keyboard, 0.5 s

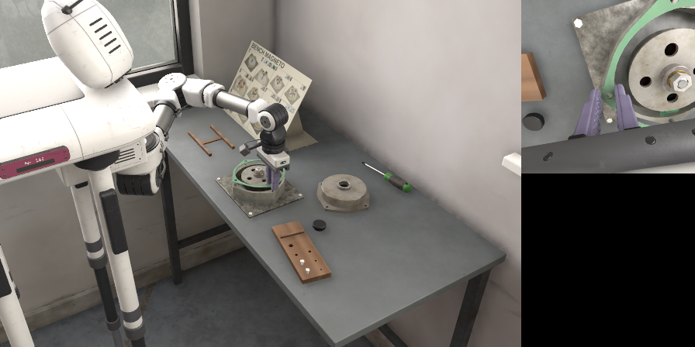R 31 988 1362, 0 100 0, -49 0 87, 18. Base. Camera 1065, 0 57 82, 100 0 0

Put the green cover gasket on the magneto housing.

> a1 f13 x4
